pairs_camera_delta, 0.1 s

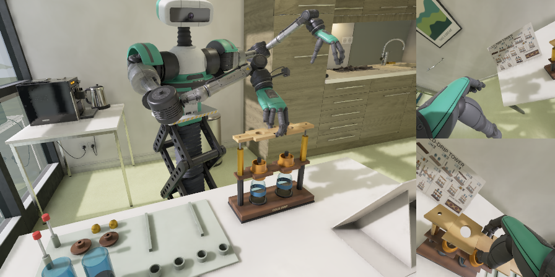R 220 -28 761, 5 92 39, 31 36 -88, 34, tips 14 23 124, 23 72 125, 6 72 125, -10 43 56, -22 42 51. L 525 -348 1043, 5 92 38, -61 -28 74, 96, tips 15 12 123, 21 -106 124, 4 -106 125, -13 -107 122, -28 -104 102. Base. Camera 1309, -5 -92 -38

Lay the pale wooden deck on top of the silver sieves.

R: position x=+0 y=+2 z=+2 rotation rx=-0.5 ry=+0.1 rz=-0.2 grip=-15 thumb thumb_x=+2 thumb_y=+25 thumb_z=-7 index index_x=-1 index_y=-14 index_z=-3 middle middle_x=-1 middle_y=-12 middle_z=-4 ring ring_x=+0 ring_y=+0 ring_z=+0 little little_x=+0 little_y=+0 little_z=+0 | L: position x=+0 y=+0 z=+0 | base forward=+0 left=+0 turn_left=+0.0
